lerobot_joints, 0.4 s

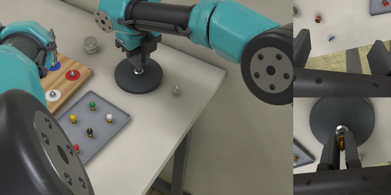R joints -13 74 44 -21 68 -167, 835 -95 841, 0 0 -100, 15 -99 0, 12. L joints -7 38 92 -24 56 21, 672 256 980, 0 0 -100, 0 -100 0, 94. Camera 160 283 1621, 55 -33 -77, -50 -87 1
{"right_j1.pos": -12.6, "right_j2.pos": 73.6, "right_j3.pos": 43.9, "right_j4.pos": -21.1, "right_j5.pos": 68.2, "right_j6.pos": -167.1, "right_grip.pos": 13, "left_j1.pos": -6.6, "left_j2.pos": 37.6, "left_j3.pos": 91.6, "left_j4.pos": -24.3, "left_j5.pos": 55.7, "left_j6.pos": 21.3, "left_grip.pos": 100}

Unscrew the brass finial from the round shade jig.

{"right_j1.pos": -12.7, "right_j2.pos": 73.5, "right_j3.pos": 44.1, "right_j4.pos": -21.3, "right_j5.pos": 68.2, "right_j6.pos": -127.8, "right_grip.pos": 29, "left_j1.pos": -6.6, "left_j2.pos": 37.6, "left_j3.pos": 91.6, "left_j4.pos": -24.3, "left_j5.pos": 55.7, "left_j6.pos": 21.3, "left_grip.pos": 100}
